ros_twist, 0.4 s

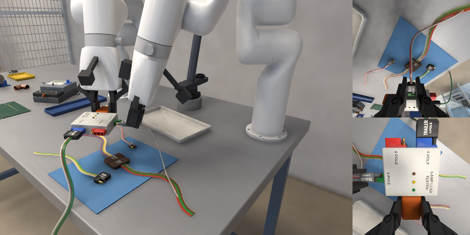R 428 8 130, 15 9 -98, 50 -87 0, 33. L 425 118 134, 14 -25 -96, 87 50 0, 16. Camera 809 504 356, -75 -53 -39, -58 82 0

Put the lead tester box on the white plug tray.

right_twist: {linear: {x: -0.001, y: 0.003, z: 0.000}, angular: {x: 0.01, y: 0.00, z: 0.02}}
right_gripper: {position: 0.000}
left_twist: {linear: {x: 0.004, y: -0.006, z: 0.002}, angular: {x: 0.00, y: 0.00, z: 0.00}}
left_gripper: {position: 0.000}
